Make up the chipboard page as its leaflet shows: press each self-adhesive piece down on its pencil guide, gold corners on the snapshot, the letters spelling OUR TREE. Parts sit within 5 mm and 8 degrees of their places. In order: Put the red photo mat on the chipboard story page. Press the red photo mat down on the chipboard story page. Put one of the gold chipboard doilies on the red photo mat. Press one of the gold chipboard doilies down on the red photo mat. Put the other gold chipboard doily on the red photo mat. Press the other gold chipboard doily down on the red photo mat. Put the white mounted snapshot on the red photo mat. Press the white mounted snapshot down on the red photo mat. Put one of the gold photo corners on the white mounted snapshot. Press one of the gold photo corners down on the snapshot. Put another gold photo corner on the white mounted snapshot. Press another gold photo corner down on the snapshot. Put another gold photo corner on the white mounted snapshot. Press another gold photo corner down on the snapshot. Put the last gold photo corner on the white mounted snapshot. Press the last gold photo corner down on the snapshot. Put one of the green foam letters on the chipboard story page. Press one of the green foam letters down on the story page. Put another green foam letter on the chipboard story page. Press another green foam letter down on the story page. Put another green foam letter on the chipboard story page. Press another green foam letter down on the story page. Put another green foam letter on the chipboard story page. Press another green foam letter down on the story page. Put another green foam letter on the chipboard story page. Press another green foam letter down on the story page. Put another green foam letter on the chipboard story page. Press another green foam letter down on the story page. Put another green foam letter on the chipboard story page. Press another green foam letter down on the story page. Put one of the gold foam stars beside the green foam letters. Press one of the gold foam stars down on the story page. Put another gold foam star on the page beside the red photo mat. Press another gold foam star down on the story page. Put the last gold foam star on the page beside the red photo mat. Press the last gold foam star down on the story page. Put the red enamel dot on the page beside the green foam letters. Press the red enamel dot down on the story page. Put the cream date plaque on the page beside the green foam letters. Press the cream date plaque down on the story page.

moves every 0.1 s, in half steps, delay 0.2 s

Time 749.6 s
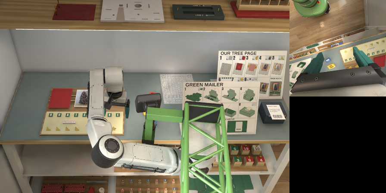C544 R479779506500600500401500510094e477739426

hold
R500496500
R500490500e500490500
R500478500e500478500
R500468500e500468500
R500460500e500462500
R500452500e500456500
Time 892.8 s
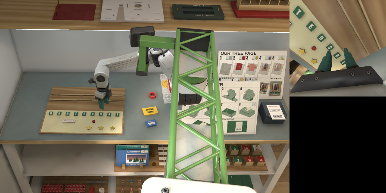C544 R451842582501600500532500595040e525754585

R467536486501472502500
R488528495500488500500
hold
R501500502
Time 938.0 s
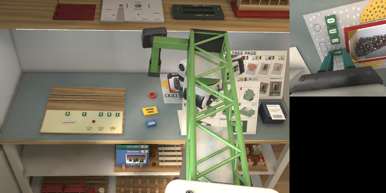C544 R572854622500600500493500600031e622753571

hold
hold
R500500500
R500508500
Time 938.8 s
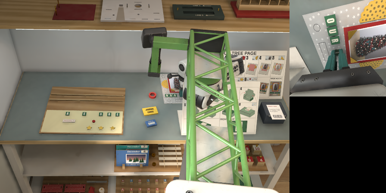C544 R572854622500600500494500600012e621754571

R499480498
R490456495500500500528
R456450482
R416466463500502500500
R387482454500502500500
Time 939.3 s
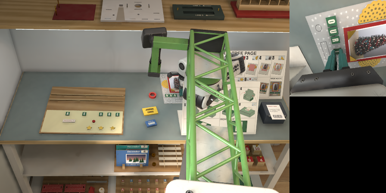C544 R571849621500600500494500600012e622749572

R378492449500502500500
R375498446500502500500
R375500446500502500500
R375500446
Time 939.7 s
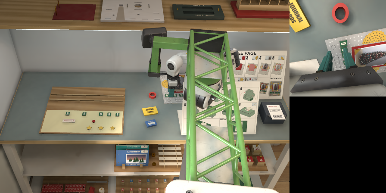C544 R547846612500600500495500600040e610748579

R374500447500502500500e410520530
R372498446
R375500446500502500500
R375500446500502500500
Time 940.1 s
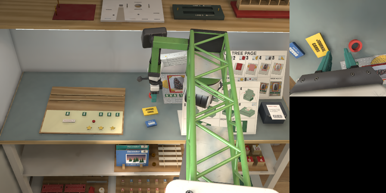C544 R521846601500600500497500600040e590752586

R377500447500504500500
R374498447
R374498447
R377500447500502500500
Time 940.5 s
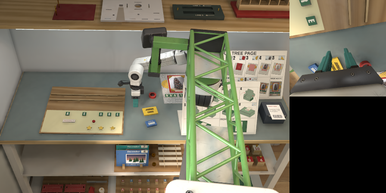C544 R494846590500600500499500600040e566755588

R385500451
R409506461
R440508475
R470508486
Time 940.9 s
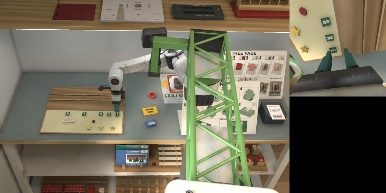C544 R469846580501600500500500600040e543758585

hold
hold
hold
hold
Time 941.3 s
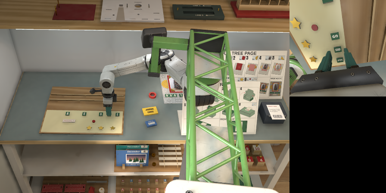C544 R463847577500600500500500600040e539759583

hold
R501500502
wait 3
R502514499
R503530500
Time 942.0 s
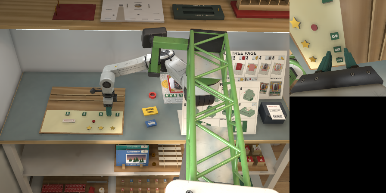C544 R463847578500600500500500600040e540759583

R503534500
R500524500
R502514499
hold
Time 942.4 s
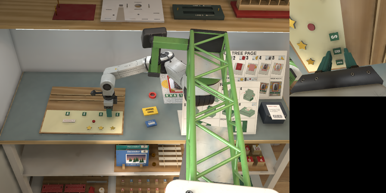C544 R464853578500600500500500600040e539762582

hold
R500498500500500500480
hold
hold
hold
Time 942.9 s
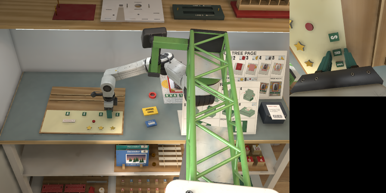C544 R464854578500600500500500600040e539762582

hold
hold
hold
hold
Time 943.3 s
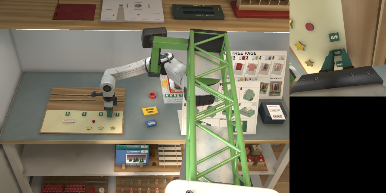C544 R464854578500600500500500600025e539762582

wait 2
R500480500
R507460502
R544460518
R588474535
R620488548498498501500
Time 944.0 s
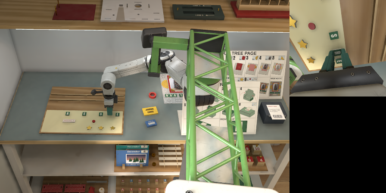C544 R467848579500600500499500600025e543759584

R629496550
R633500552500498500500
R632500553
R632500553499498498500
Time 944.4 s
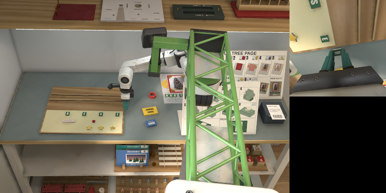C544 R494847589499600500498500600025e569755588

R633498552499498498500
R633498552500498500500e616488475
R635500553
R635502553500498500500
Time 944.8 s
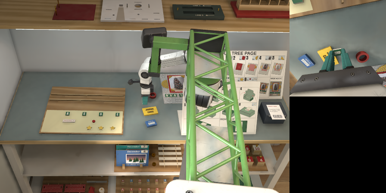C544 R522847600500600500497500600025e594751585

R632500553
R632498553500498497500
R632498553500498497500
R632500553500498500500
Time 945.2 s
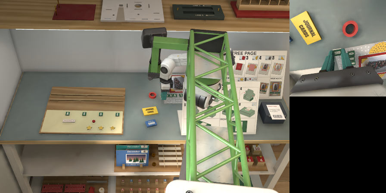C544 R550847611500600500495500600025e614749577

R626502550
R598510538500498500500
R563518525
R529514512
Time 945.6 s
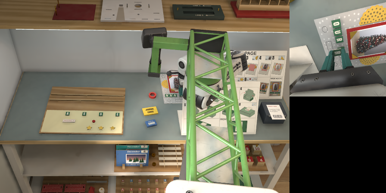C544 R575847621500600500494500600025e625748569

hold
R500500500
hold
hold
hold
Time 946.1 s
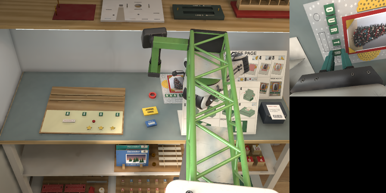C544 R579850622500600500494500600025e626750568

hold
R497498500
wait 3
R500514500
R500526500
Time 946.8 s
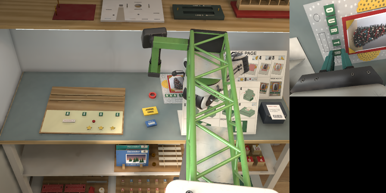C544 R579849622500600500494500600025e626750569

R500528500
R500520500500500500510
R500512500500500500506
R500504500
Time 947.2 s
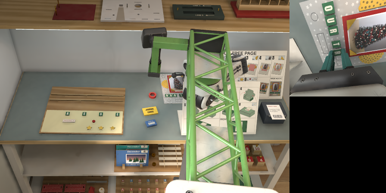C544 R579854622500600499494501600025e624753569

hold
hold
hold
hold
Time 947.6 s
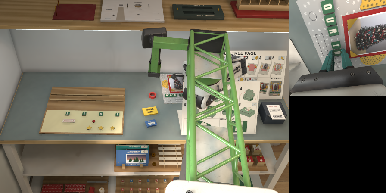C544 R579855622500600499494501600032e624754569

hold
R500492500
R500488500500500500481
R500490500
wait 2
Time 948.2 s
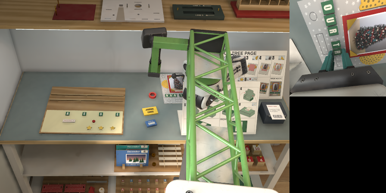C544 R579854622500600500494500600018e624753569

hold
R500508500
R500514500
R499512498
hold
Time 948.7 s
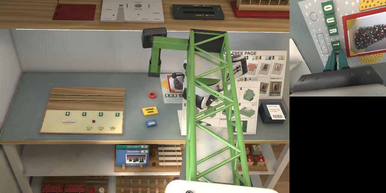C544 R579854622500600499494501600012e624753569

hold
R497480497
R488454495500500500528
R445448484
R400468469
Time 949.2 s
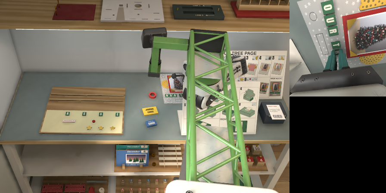C544 R578852622500600500494500600012e625750569

R371488460500500500500
R364496458500502500500e431508543
R362498458500502500500
R362498458500502500500
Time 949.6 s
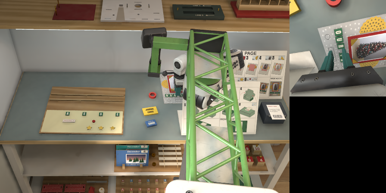C544 R557846616500600500494500600038e615748577

R362500455
R360500456500502500500
R362498458
R363498459500502500500
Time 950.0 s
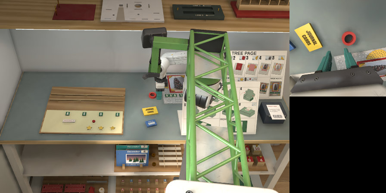C544 R528846607500600500496500600040e595751585

R363500456
R362500458
R362500458500502500500
R362500458
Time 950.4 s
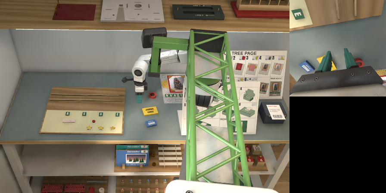C544 R499846599501600500497500600040e569754589

R363500456501502502500
R363498456
R362498458
R362500458500502500500
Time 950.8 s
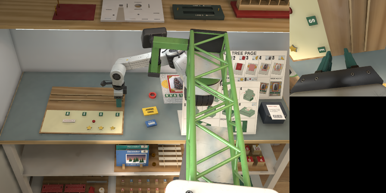C544 R470846590500600500498500600040e542757584

R363500459
R370500461
R398504469
R429510479
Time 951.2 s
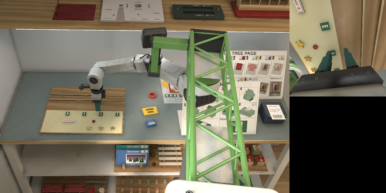C544 R440846581501600499499501600040e513760569

R465508493
R487502500
R498498504501502502500
hold
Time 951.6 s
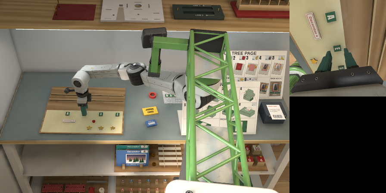C544 R428848577501600499499501600040e503761559

hold
R500514500
R500528497
R499532496
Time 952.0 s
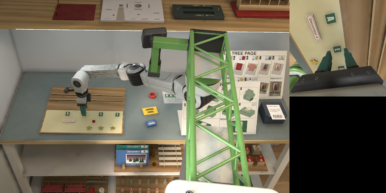C544 R427848578500600500500500600040e502762558

R500524500
R500514500
hold
hold
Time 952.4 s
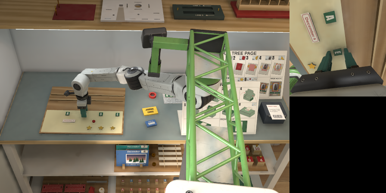C544 R427854577500600500500500600040e500765554

R500500500500500500479
hold
hold
R502498499
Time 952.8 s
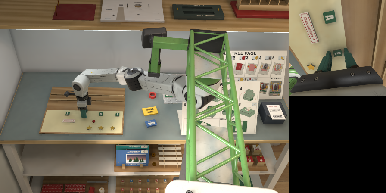C544 R427854577500600500500500600040e500765554

hold
hold
hold
hold
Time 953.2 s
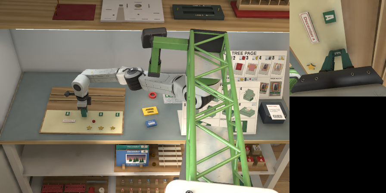C544 R427854577500600500500500600025e501765555

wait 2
R500480500
R505462503
R537460513
R573474522
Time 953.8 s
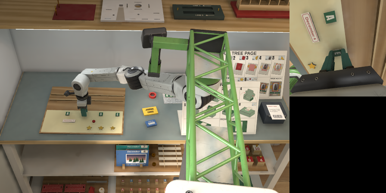C544 R428850577500600500500500600025e502763558

R605486531
R625494536500498500500
R636498539
R636498539
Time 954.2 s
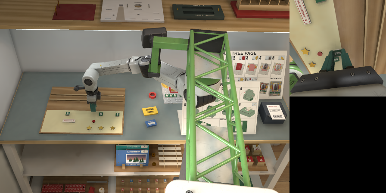C544 R447847583500600501500499600025e524758577

R636500539497498500500
R637500541
R639500540499498498500
R636498539e627492513
